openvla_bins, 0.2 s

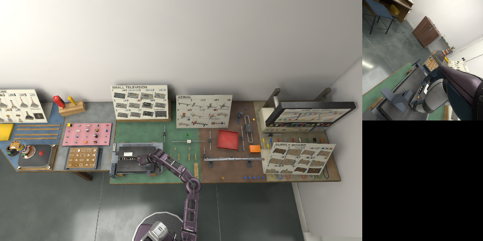R -230 282 1486, -2 32 95, -99 10 -5, 26, tips 13 13 104, 12 66 105, 5 37 62, -8 34 55, -18 32 50. Base. Camera 2472, 1 -43 -90

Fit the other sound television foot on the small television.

129 131 134 162 123 129 82 128 128 128 128 128 128 128 128 128 128 128 128 128 128 128 128 128 128
